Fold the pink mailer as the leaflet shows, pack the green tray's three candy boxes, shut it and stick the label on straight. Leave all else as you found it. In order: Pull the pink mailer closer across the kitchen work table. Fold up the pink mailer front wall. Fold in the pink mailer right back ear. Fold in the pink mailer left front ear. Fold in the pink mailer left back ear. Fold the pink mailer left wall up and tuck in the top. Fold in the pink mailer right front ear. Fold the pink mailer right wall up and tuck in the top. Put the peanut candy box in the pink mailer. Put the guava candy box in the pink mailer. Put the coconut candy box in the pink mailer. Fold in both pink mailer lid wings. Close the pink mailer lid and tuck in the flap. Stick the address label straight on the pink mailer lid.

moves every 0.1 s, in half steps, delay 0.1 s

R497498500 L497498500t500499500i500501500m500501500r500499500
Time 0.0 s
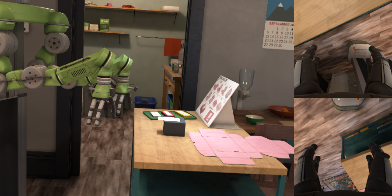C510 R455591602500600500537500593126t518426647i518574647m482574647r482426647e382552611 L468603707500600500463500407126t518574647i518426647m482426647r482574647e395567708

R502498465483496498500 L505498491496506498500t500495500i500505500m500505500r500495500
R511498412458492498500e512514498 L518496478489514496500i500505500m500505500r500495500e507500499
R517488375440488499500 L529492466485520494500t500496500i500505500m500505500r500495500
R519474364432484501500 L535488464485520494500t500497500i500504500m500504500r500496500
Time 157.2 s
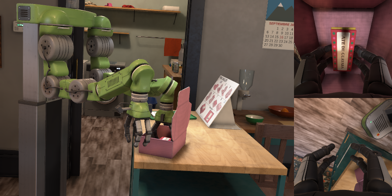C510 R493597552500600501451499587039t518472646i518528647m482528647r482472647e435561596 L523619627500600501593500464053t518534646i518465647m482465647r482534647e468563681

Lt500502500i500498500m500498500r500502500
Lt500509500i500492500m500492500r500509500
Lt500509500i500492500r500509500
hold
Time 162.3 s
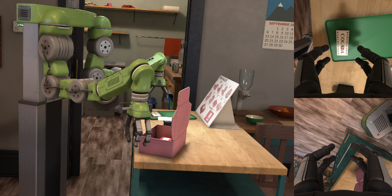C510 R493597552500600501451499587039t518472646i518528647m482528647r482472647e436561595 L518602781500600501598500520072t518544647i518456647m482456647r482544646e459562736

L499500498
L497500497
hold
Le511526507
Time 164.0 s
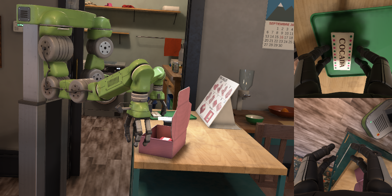C510 R493596552500600501451499587039t518472646i518528647m482528647r482472647e436561595 L518623781500600500598500519068t518542647i518458647m482458647r482541646e458575735

Lt500495500i500505500m500505500r500495500
Lt500495500
Lt500495500i500505500m500505500r500495500
Lt500495500i500505500m500505500r500495500
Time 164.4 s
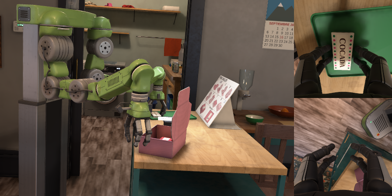C510 R493596552500600501451499587039t518472646i518528647m482528647r482472647e436561595 L517623781500600499598500519059t518537647i518462647m482462647r482538646e458575735

Lt500495500i500505500m500505500r500495500
Lt500495500i500505500m500505500r500495500
Lt500495500i500505500m500505500r500495500
Lt500495500i500505500m500505500r500495500
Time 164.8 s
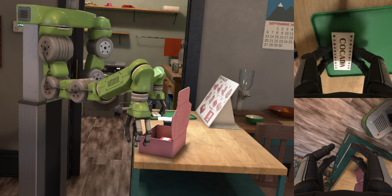C510 R493597552500600501451499587039t518472646i518528647m482528647r482472647e436561595 L517623781500600499598500520049t518531647i518466647m482467647r482532646e458575735

Lt500501500i500501500m500501500r500495500
Lt500497499i500505499m500505499r500496499
Lt500492498i500512498m500512498r500490498
Lt500487497i500518496m500519496r500484496
Li500518496r500483496
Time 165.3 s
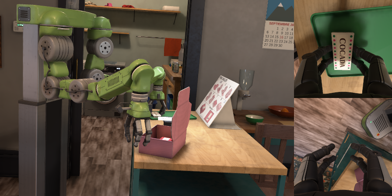C510 R493597552500600501451499587039t518472646i518528647m482528647r482472647e436561595 L517623781500600499598500520045t518529647i518468647m482469647r482530646e458575735

Lt500488497m500517496
hold
Lr500484496
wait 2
L500474500
L500446500
L500422497
L505418491
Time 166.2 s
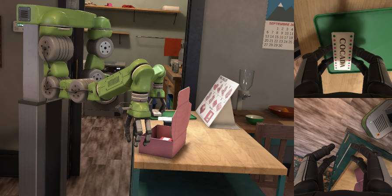C510 R493596552500600501451499587039t518472646i518528647m482528647r482472647e436561595 L518618781500600500598500520044t518529647i518469647m482469647r482529646e458573735

L520432471500504500500
L538452451500508500500
L551468436500512500500
L559476429500512500500
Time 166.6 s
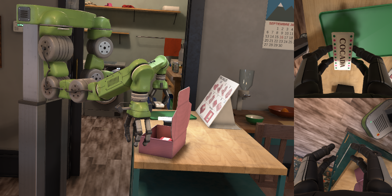C510 R493596552500600501451499587039t518472646i518528647m482528647r482472647e436561595 L522604775500600500599500517044t518529647i518469647m482469647r482529646e461564734

L559480424497512500500
L558480422499512498500
L549484417499512498500
L539490412499512498500
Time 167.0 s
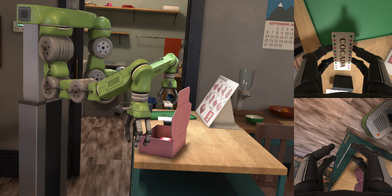C510 R494597552500600501451499587039t518472646i518528647m482528647r482472647e436561595 L535600760500600500600500508044t518529647i518469647m482469647r482529646e467560731

L529494409500512500500
L524496406500512500500
L521496406499512498500
L520498404499512498500
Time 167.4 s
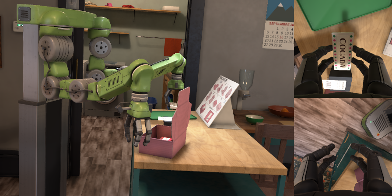C510 R493596552500600500451499587039t518472646i518528647m482528647r482472647e435561596 L543599740499600500600501499044t518529647i518469647m482469647r482529646e471558724

L514498403499512498500
L506500403497512500500
L496498403498512501500
L490498402500512500500
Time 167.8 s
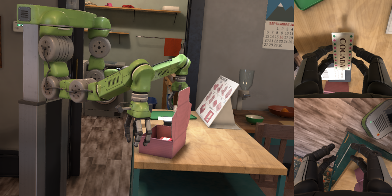C510 R493597552500600501451499587039t518472646i518528647m482528647r482472647e435561596 L546599720500600500600500490044t518529647i518469647m482469647r482529646e472557717

L488498402499512498500
L486498403499512498500
L482498404498512501500
L474500408498512501500
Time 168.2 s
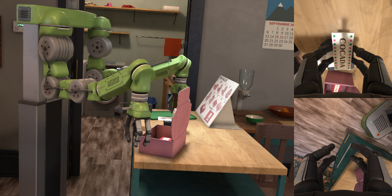C510 R493597552500600501451499587039t518472646i518528647m482528647r482472647e435561596 L544599699500600500598500481044t518529647i518469647m482469647r482529646e470557710

L464498414497512500500
L455498418497512500500
L450498419500512500500
L450498419500512500500
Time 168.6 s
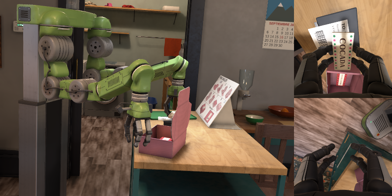C510 R493597552500600501451499587039t518472646i518528647m482528647r482472647e435560596 L538599680500600500596500473044t518529647i518469647m482469647r482529646e467556704

L450500419498510501500
L453500420498510501500
L458500416
L464498414
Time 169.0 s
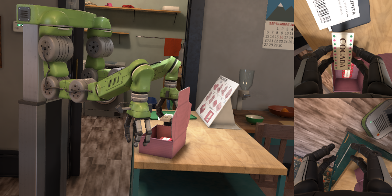C510 R493597552500600501451499587039t518472646i518528647m482528647r482472647e435561596 L527599662500600500594500465044t518529647i518469647m482469647r482529646e463558699

L468498413
L474500413
L486506413
L502516416
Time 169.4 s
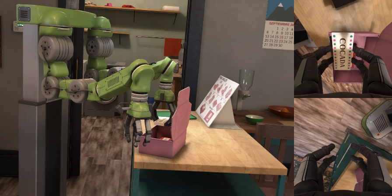C510 R493597552500600501451499587039t518472646i518528647m482528647r482472647e435561596 L521599643500600500593500464044t518529647i518469647m482469647r482529646e463556691

L510530433
L512544454
L508550478
L503550495
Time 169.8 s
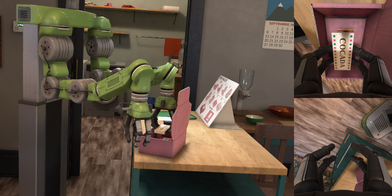C510 R493597552500600501451499587039t518472646i518528647m482528647r482472647e435561596 L522605628499600501593501464044t518529647i518469647m482469647r482529646e468557682

L501544504
L499534506
L500516503
hold
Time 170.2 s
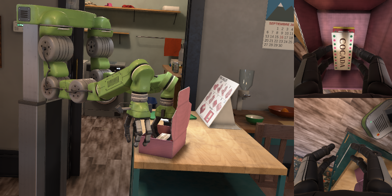C510 R493597552500600501451499587039t518472646i518528647m482528647r482472647e435561596 L523615627499600500593500464044t518529647i518469647m482469647r482529646e468562681

hold
hold
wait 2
L499498506
hold
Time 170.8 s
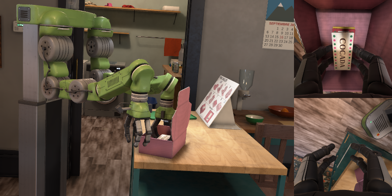C510 R493597552500600501451499587039t518472646i518528647m482528647r482472647e435561596 L523615627500600500593500464044t518529647i518469647m482469647r482529646e468563681

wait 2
Rt500504500i500495500m500495500r500505500 Lt500494498i500509498m500509498r500492498
Lt500499500i500501500m500501500r500499500
Rt500502500i500499500m500499500r500501500 Lt500501500i500499500m500499500r500501500
Rt500504499i500493498m500493498r500507498 Lt500501500i500499500m500499500r500501500
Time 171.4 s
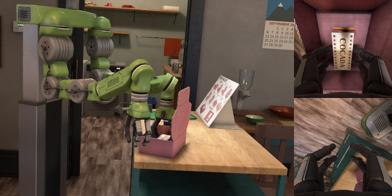C510 R493597552500600501451499587033t518475646i518524647m482524647r482476647e435561596 L523615628500600500593500464046t518530647i518468647m482468647r482530646e468563682

Rt500502500i500499500m500499500r500501500 Lt500502500i500498500m500498500r500502500
Rt500503500i500494499m500494499r500506499 Lt500502500i500498500m500498500r500502500
Rt500500501i500502501m500501501r500499501 Lt500507500i500494500m500494500r500506500
Li500495500m500496500
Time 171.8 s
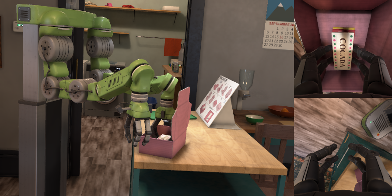C510 R493597552500600501451499587027t518478646i518521646m482521646r482479646e435561596 L523615628500600500593500464051t518532647i518466647m482466647r482532647e468563682

Li500498500
Rt500499500i500501500
Rm500501500r500499500
hold
L500476503
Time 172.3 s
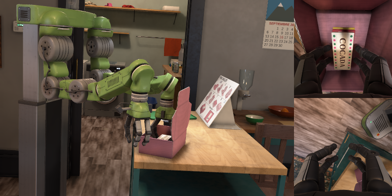C510 R493597552500600501451499587029t518477647i518522647m482522647r482478647e435561596 L523615628500600500593500464060t518538647i518462647m482462647r482537647e468563682

L498438504
L497416518499502496500
L491424543496502488500
R510482512502488499500 L486442568493500482500e457514552
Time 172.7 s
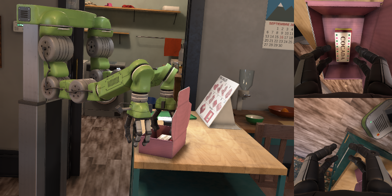C510 R493597552500600501451499587029t518477647i518522647m482522647r482478647e435560596 L523603630502600499593497464060t518538647i518462647m482462647r482537647e468558682

R531454529503470497500e518454501 L481452585491500479500e449540562
R548434541505456493500e525432503 L492454586492500481500e463542553
R554428544505450491500e527434504 L518452576491500486500e492528535
R554430541503448487500 L541450560491502495500e523506515
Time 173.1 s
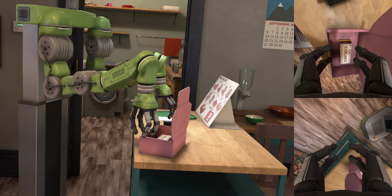C510 R501587558502600504432499573029t518477647i518522647m482522647r482478647e438552596 L521592646517598492592481464060t518538647i518462647m482462647r482537647e458564694

R554432541501450486500 L559446547493502501500
R552432543501450486500 L568440540491502502500
R551430544501450486500 L570438539491502502500
R552444548502460490500 L570440539490502503500
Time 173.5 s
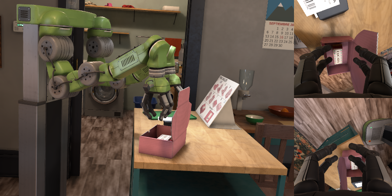C510 R513573567509599507410505543029t518477647i518522647m482522647r482478647e444542597 L534581655517597485591479464060t518538647i518462647m482462647r482537647e465561697

R555468558503476495500 L570442533491502505500
R553490562503488500500 L567454516498500510500
R545502556504496505500 L559470491505500519500
R541506547505500509500 L553482473509500527500
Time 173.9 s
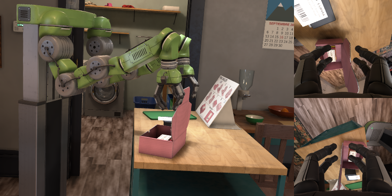C510 R524567579510599511404506527029t518477647i518522647m482522647r482478647e452536599 L549570660510598481592484464060t518538647i518462647m482462647r482537647e478548697

R532504536503502507500 L540486470510500525500
R515500521503500503500 L519492482506500513500
L499496493
hold
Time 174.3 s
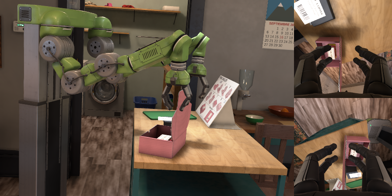C510 R530568585505599513404501527029t518477647i518522647m482522647r482478647e458533602 L556568655495599486593500464060t518538647i518462647m482462647r482537647e491532692

hold
hold
hold
R502502499 L502502499
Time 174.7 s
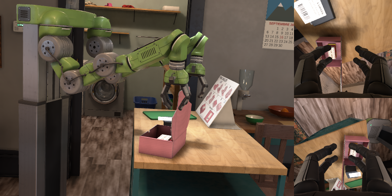C510 R529568585505599513404502527029t518477647i518522647m482522647r482478647e458533602 L555568655496599486593499464060t518538647i518462647m482462647r482537647e491533692

R500502500 L499502498
hold
hold
hold
